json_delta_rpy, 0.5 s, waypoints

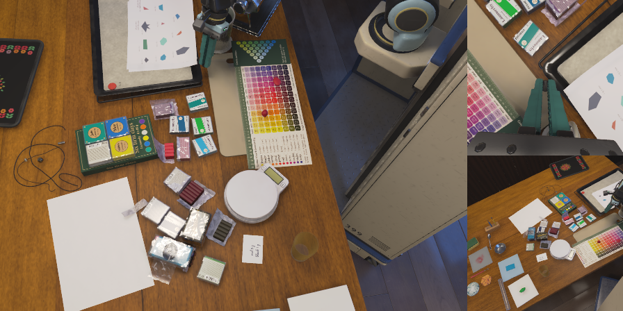R 462 -538 835, 32 2 -95, 3 -100 -1, 8. Camera 1065 -32 1791, -38 -24 -89, -59 80 3

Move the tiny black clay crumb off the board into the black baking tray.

{"arm": {"position": {"x": 116.5, "y": -131.2, "z": -7.7}, "rotation": {"roll": 0.1, "pitch": -1.8, "yaw": -20.1}, "grip": 0.11}}
